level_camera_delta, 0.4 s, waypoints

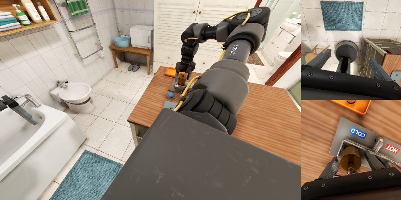R 221 457 647, 0 100 0, 97 0 22, 78. L -354 258 121, 0 100 0, 52 0 86, 110. Base. Head -59 46. Camera 542, 0 72 70, 100 0 0

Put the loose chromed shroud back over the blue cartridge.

R501495479500500500500 L500500500 B500500500 E503500
